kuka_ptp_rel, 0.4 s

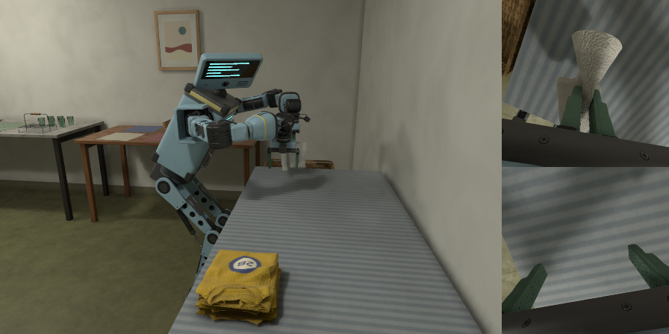R joints 121 62 -86 107 96 -91 -46, 491 -317 923, 0 10 -99, 100 1 0, 110. L joints 133 7 -96 81 -77 88 -90, 517 -22 952, 1 0 -100, 29 -96 0, 11. Torso joints 366. Base. Camera 603 -1878 1388, -16 94 -29, 99 16 -1

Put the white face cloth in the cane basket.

L: PTP_REL {A1 0.48, A2 7.04, A3 -0.55, A4 4.71, A5 -0.26, A6 -0.19, A7 7.72}
L: GRIP(6.2)
